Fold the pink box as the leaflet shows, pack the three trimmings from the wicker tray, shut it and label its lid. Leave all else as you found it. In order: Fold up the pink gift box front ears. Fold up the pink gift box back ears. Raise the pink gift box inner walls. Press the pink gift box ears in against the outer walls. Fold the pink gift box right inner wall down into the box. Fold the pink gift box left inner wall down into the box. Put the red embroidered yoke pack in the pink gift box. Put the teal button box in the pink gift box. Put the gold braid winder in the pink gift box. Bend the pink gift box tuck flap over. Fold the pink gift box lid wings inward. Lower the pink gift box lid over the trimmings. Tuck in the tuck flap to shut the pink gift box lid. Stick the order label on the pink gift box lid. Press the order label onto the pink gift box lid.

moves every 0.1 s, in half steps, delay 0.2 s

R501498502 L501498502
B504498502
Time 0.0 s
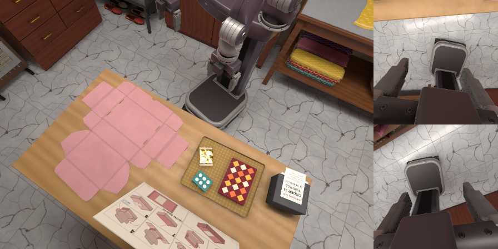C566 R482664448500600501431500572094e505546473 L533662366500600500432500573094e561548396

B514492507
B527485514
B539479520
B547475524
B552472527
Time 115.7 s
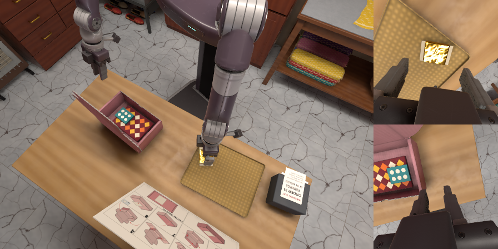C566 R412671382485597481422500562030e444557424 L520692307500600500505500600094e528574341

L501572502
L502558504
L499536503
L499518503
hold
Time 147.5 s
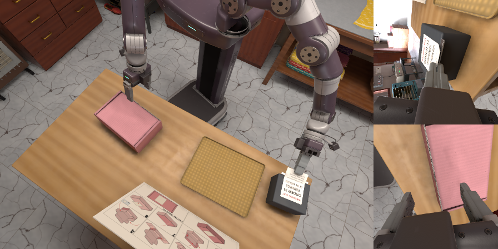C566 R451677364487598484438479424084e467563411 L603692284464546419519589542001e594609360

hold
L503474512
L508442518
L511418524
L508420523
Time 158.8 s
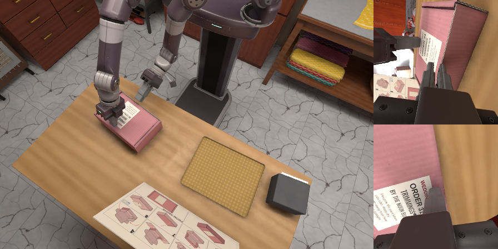C566 R424694338482596478439472426000e456592397 L452694365441541430526591531009e507605409

L495548489
L490526483
R508504507502500499500 L490508487
R514504516504500498500
R524506528506500495500 L499498498
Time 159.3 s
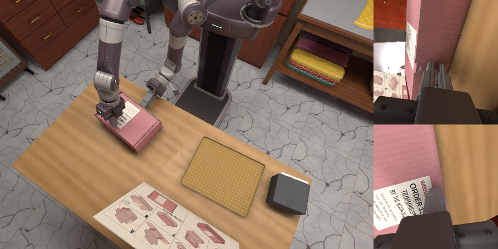C566 R424694338483596479438472426000e456592397 L452704362441538428524593529009e506617408

R532506540508500494500
R537506547510500493500
R538506549509500491500
R540506548509500491500
R538508549511500490500
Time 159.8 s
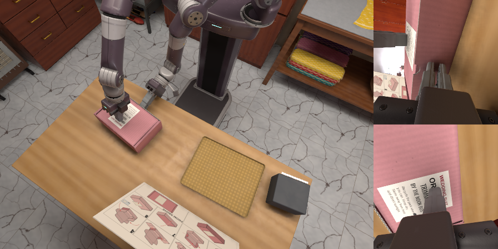C566 R430694345486598483438478425000e457587398 L452704362441538429524593529009e506617408

R537508547512500492500
R536508545510500493500
R534508539510500493500
R528504536508500494500 L503496501
R518486525 L519494507
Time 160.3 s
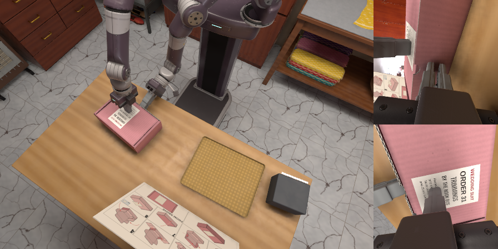C566 R438695356492599490437487423000e460581399 L452704362441538429524593529009e506617408

R507464515503502497510 L535488510
R491438509501502497509 L552478494
R476428515500500500517e494470511 L562466471500500500509e530462470
R464430523 L565460455
R458434528500500500521 L565458450498500501516
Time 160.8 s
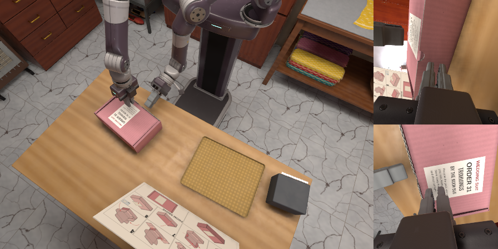C566 R439687360494600493436491424009e460575402 L460701361441538429524593529009e508613407

R455438527 L562458449
R457446526502500499517 L562460449498498501514
R466458522 L560462453
R476468515 L555466457500500500514
R489482510 L546472466
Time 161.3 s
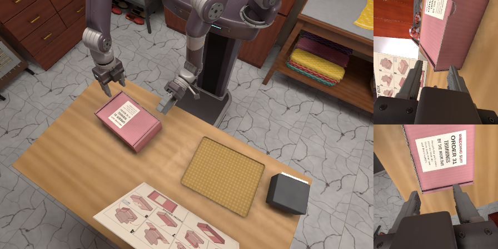C566 R428672367495600492436491423060e456563411 L475691349441538429524593529046e517602396

R497492503 L534478473
L518488487
hold
hold
hold
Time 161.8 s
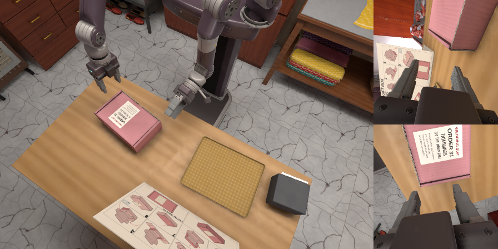C566 R426669368495600493436491423060e454561413 L484685342440538429524592529060e525595388

hold
L500498500
hold
hold
hold
L501498502
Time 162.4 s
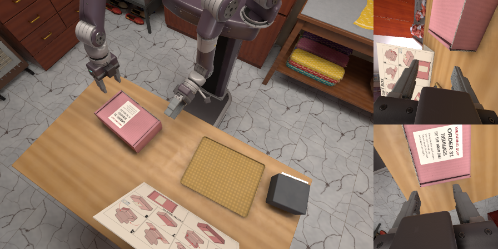C566 R426669368495600493436491423060e454561413 L484685342441538429524593529060e525595388

hold
hold
hold
hold
hold
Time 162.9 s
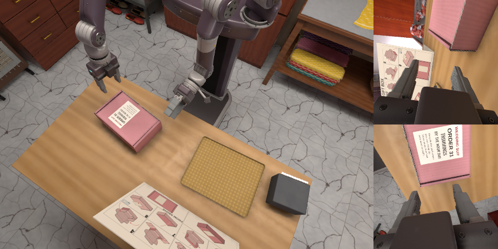C566 R426669368495600493436491423060e454561413 L484685342441538429524593529060e525595388

hold
hold
hold
hold
hold
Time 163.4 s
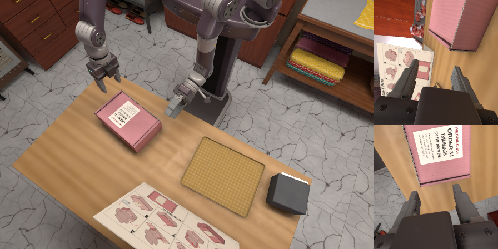C566 R426669368495600493436491423060e454561413 L484685342441538429524593529060e525595388

done
